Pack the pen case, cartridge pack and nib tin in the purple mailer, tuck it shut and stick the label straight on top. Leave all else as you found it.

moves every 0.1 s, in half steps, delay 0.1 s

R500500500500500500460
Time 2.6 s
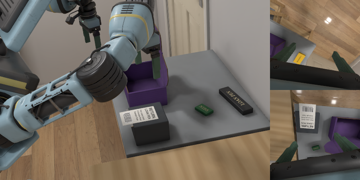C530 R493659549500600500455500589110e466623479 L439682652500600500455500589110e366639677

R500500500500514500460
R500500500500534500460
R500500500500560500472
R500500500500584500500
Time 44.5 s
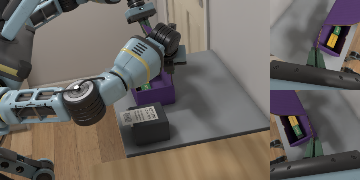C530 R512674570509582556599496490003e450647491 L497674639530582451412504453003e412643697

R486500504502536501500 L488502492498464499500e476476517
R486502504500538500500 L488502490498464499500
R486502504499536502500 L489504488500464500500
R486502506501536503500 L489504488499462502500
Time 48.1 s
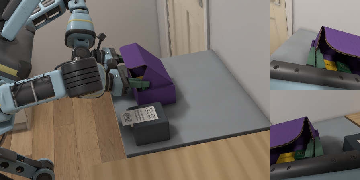C530 R492687578595524519519501402003e450635502 L482687624595524519520499402003e422635680

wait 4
L501500503
hold
hold
L501500503500498500519
hold
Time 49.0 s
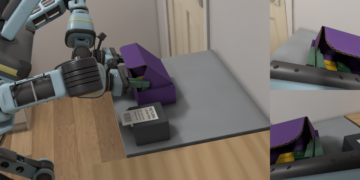C530 R493687578595524518518501402003e450635502 L483687625595524519520499402003e422635681

hold
L499500497
L493498496
L481496494
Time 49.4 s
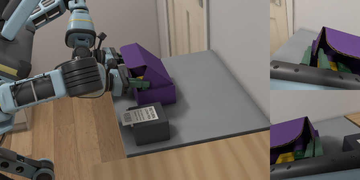C530 R493687578595524518518501402003e450635502 L483687625595524520521499402022e422635680

L464490495499502502500
L447482496501502504500e489480507
L453470516500506515500e461462536
L474460548497512530500e415456588
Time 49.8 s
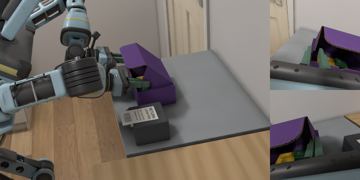C530 R493687578595524518518501402003e450635502 L475685624595525519520499402022e421633681

L507456563495514542500e398480610
L540460553493514548500e423512583
L567466534493510548500e470518536
L585474517495508549500e511504493
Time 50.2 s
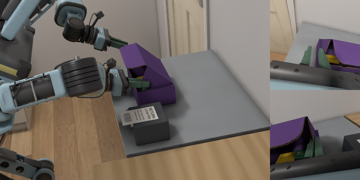C530 R492687578595524518518501402003e450635502 L476676635585551510511501401022e404629700

L589484499496504547500
L584492487494502544500
L576504474495500542500
L569520455496496539500
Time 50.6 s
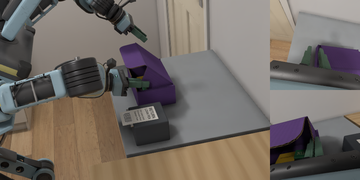C530 R492687578595524518518501402003e450635502 L494672636563578505508500400022e410629693

L560538435495492534500
L548548423497490530500
L538552420498488527500
L532550424497490522500
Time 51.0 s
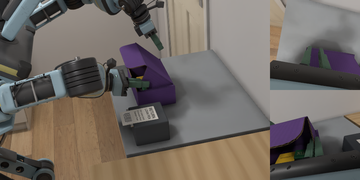C530 R492687578595524518518501402003e450635502 L507679623539592504512500401022e426632670

L529544436496490518500
L523532453498492512500
L514518471500496506500
L506508487499498502500
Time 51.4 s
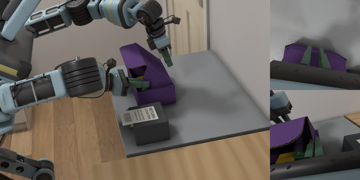C530 R492687578595524518518501402003e450635502 L513689608525597505519500402022e433640646

hold
hold
hold
L502504501501500498540
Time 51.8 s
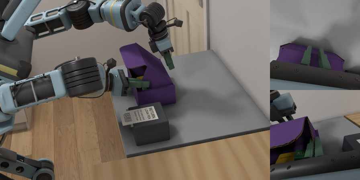C530 R492687578595524518518501402003e450635502 L513690606524597505520500402022e433641643

L502508501501500498540
L500516500501502496540
L499522497502502494540
L499524496502502494500
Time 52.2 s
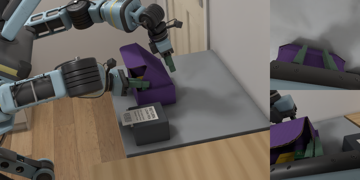C530 R492687577595524518518501402003e450635502 L513691606526597505519500402054e434642644

L499524496502502494500
L499518497501502496500
R500500500502500501519 L498510499499502496500
L500504500
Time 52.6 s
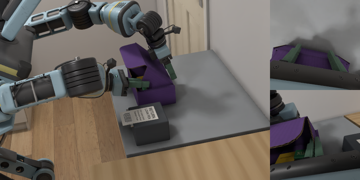C530 R492687577595524518518501402003e450635502 L513696606529595506518501402080e434643647

L500502500500500500500
R500500500500500500500
R498500499
R488498498
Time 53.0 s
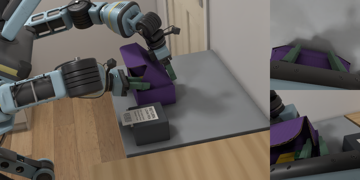C530 R492687577595524518518501402022e450635502 L513697606530595506517500402080e434643648

R477492495500500500497
R459486485499502504500e494482494
R450480474498504508497e488472484
R465476459496508518500e480466464
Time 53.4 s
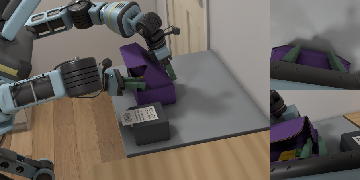C530 R487686576595525517518501402019e449633501 L513697606530595505517500402080e434643648

R489472450495514528497
R501454458496514526500
R498438474496510520497e477478455
R493424496498504512500e486494470
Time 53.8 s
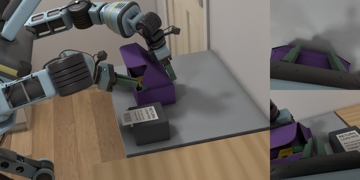C530 R483679567591541509510501400013e444626492 L513697605530595506517500402080e434643648

R492422518499500504497e497496495
R488440551499492496500e505486531
R483462579500486494497e509482557
R481480593502484492500e512484567
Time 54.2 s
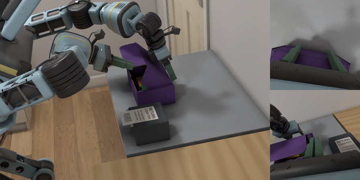C530 R481663571589545509510500401003e443623491 L513697605530595506517500402080e434643648

R485490588502484492500
R490496566502488494500
R494500540501492496500
R496500518
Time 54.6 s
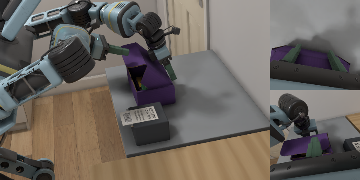C530 R478660589590540519521500402000e445622505 L513697605530595506518500402080e434643648

hold
R500500500
hold
R499504502
R496524507498498499500 L500500500501500498500
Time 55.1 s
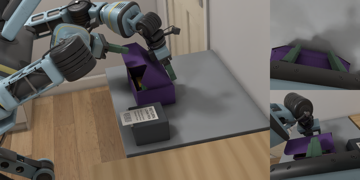C530 R477660591590539521522501403000e446622506 L513697605530595506517500402080e434643648

R493544510e510516520 L499500497500500494500
R491552508e512522521 L499500497501500490500
R495550503e512526514 L498500499502502488500
R498550499e511524512 L498502499502502486500e495486517
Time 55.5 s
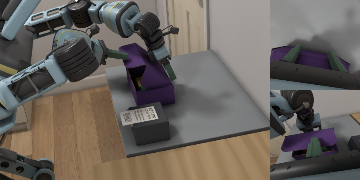C530 R476668593589539521523500403000e447625510 L513696605533594506518500402080e433642650

R500550500e512526510 L500500500502500486500
R508552501e512530508 L502498501502500486500
R516552503500500500500e510526507 L503498499502500486500
R522544505e509522505 L502498501502500488500
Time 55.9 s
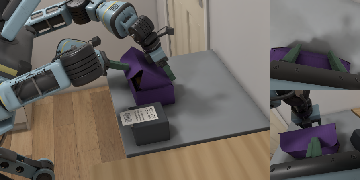C530 R476679593590539522523500403000e450631512 L512696605542590507517500401080e432640654

R525534506 L500498500501500490500
R524524503 L500498500502500492500
R522518503 L501500498502500492500
R516510503 L501500498502500492500
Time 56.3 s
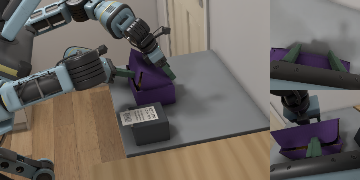C530 R480686593590539521523500403000e451636513 L513696605549586508517500401080e431638656

R510506501 L498502499501500490500
R503504499 L498502499502500486500
R499502497 L500502500504500482500
R494502498 L501502498504500480500
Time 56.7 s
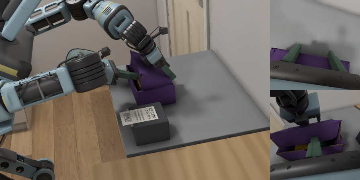C530 R482688594589539521523500403000e452637513 L513695605556582510517500402080e431637657

R494500498 L500502500504500480500
R496498499 L501502498504502482500
R497496497 L499502497504502489500
R497496491 L498504499502500492500
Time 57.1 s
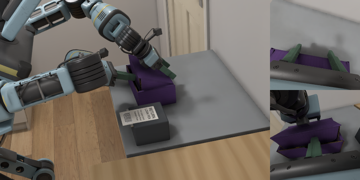C530 R480689593589539521523500403000e452637514 L513694605566574511517499401080e430636659

R497496476 L498504499501500496500
R500492454500496500500e492484447
R504486434499492504500
R517478421498490506500 L500504500502500494500
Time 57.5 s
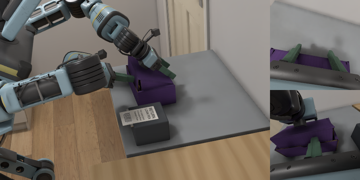C530 R479688588589539522525500403000e451636508 L513694605569572511517499401080e430636659

R532474418498486508500e457482371 L500504500504500489500
R540470420497484510500e445486369 L500502500506500481500
R540468420497484510500e439510374 L500500500506500475500
R536470425498486508500e441524389 L500500500507500471500
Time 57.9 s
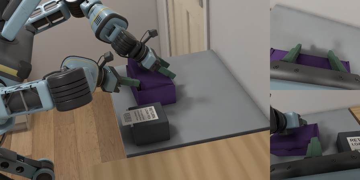C530 R485683571584544530534499406000e442633482 L513694605574566512517500401080e430635660

R531474434498488506500e447534410 L499500502508500469500
R523482455498490506500 L499500502508500469500
R515490471499494504500 L499500502507500471500e505510491
R508494488 L500502500505500477500
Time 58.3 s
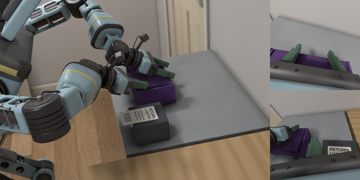C530 R491677556579549537542500409000e431638462 L513693605587547515517500401080e430636660

L500502500503500484500
L500506500502500492500
hold
hold
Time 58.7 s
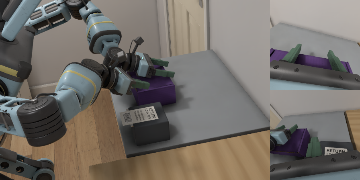C530 R492676555578550538543500410000e429638461 L513692605592536515517499401080e431637659

hold
hold
R502502501
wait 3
L501508503
L505508506501498496500 B498501498
L509508511 B496502495
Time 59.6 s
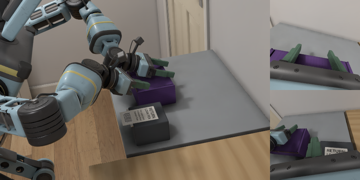C530 R492677555578550537543500410000e430638461 L513692605592537515517500401080e431637659

L512508514501496496500 B494504492
L515510519 B492505491
L518510523501494498500 B490505489
L521510528501492498500 B489506487
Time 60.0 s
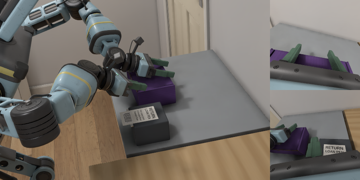C530 R489677553579550536541500409000e425638460 L513692605592537515516500401080e430638659

L523508528501494496500e502506501 B488507486
R502502501 L524508529501494496500 B487507485
L524508531501492496500 B487507485
L524510531501492498500 B486507484
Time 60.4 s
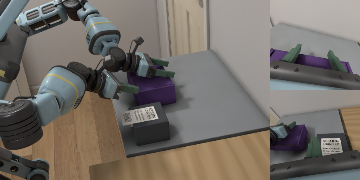C530 R483676549581549533538500407000e414638459 L513692605592537515517500401080e427638658

L524510531503494499500 B487508484
L523510528503494497500 B488507485
L521510526501494496500 B488507487
L520510523501494498500 B489506488
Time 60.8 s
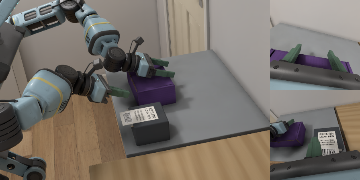C530 R475677544582550529533500406000e403638458 L513692605592537515517500401080e425640657

L516510522 B491505489
L512510516501496496500 B493504492
L509510511 B495503494
L506510508 B497501496
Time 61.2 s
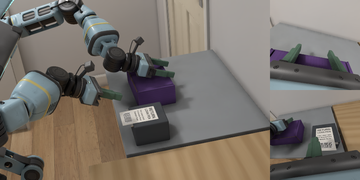C530 R470677542583550526530500405000e394638457 L513692605592537515517500401080e424641656

hold
hold
hold
hold
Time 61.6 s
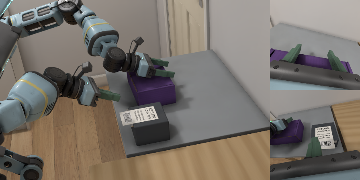C530 R469677541583550526529500404000e393638457 L513692605592537515516500401080e423641656

R500502500498500499540 L502500501500500500460
R501504498489494496540 L506492500500502500460
R497506495477486495540e498504499 L510480503502506501460
R494510492457478490538 L508472507506522506460
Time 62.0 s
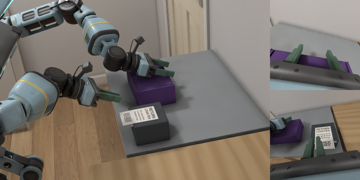C530 R469677541583550525531496405016e393638457 L513691605591538515516500401063e423641657

R492516491438468484500e502504501 L503468509510540514460
R490518491426462481500e501504498 L493476517511550518466
R491520489424462482500e501506496 L483486520512554521500
R492518487426462483500e500504500 L479494521510550520500e473488571
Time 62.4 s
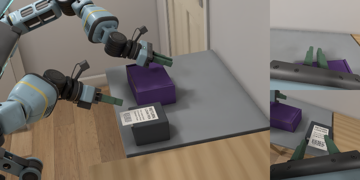C530 R467680539583552522548455424054e393639457 L514685607589546494490507401005e419634668

R492518487428462483500e501504498 L481496519509546518500e476502562
R493518489428462481500e501504498 L484498518508540513500e482502545
R493516489430464482500e500506500 L486494512507532511500e489500528
R495512490445472487500e501512498 L486498510507528511500e488502524
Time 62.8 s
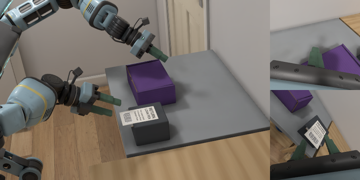C530 R465684536584551516554420475054e393640457 L510684612576557470457511411000e414632680

R495508494465482491500 L488498511508526509500
R499504497482490496500 L489498509508526509500
R500502500 L488500511507528511500
L486500512507530513500
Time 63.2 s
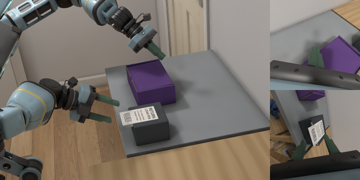C530 R464686535585550514549413508054e393641456 L507683614565564459439511421000e412633685

L483500515508534513500
L480498517510540514500
L477496520510544516500
L476496522511548518500
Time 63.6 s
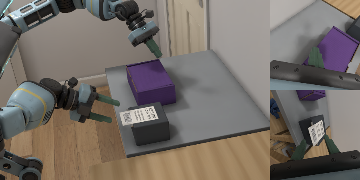C530 R464686535585550514550414508054e393641456 L504683617547573450421509440000e413640688

L476496522511550518500
L480496517508540513500
L486498512506526508500
L491498508505514504500
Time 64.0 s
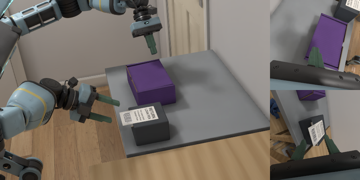C530 R465686535585550514550414508054e393641456 L499682622519581444405501469000e417644682

hold
hold
hold
hold
hold
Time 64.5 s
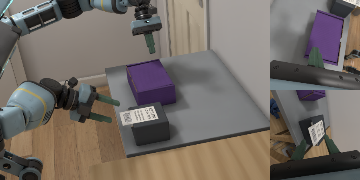C530 R465686535585550514550414508054e393641456 L498682623514582445403500475000e418644680

R498500499
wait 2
R500498500
hold
R500500500
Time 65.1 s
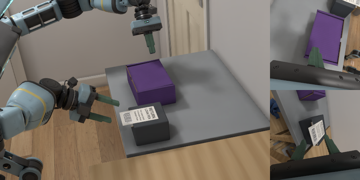C530 R464686535585550514550414508054e393641456 L498682623514582445403500475000e418644680

R506506500
R517510499
R527514500
R534516500499500497460
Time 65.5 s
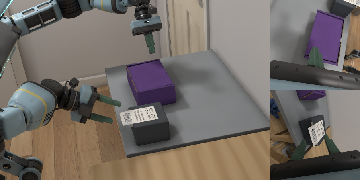C530 R466687535585550514550414508054e393642457 L498682623514582445403500475000e418644680

R531514501501500498460
R525508502500500500460
R512502502500500500468
hold
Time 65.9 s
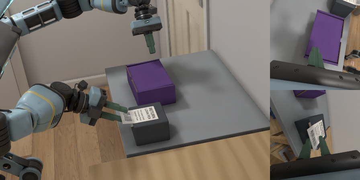C530 R472690535586550514549413508017e396643458 L498682623514582445403500475000e418644680

R500500500
R500500500
hold
hold
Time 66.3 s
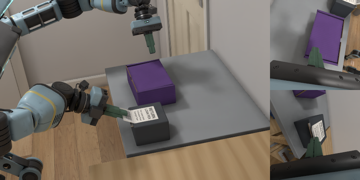C530 R473690535586550514549413508000e396643459 L498682623514582445403500475000e418644680

R498488499
R492476498
R482464496499502502500e487474496
R472456495
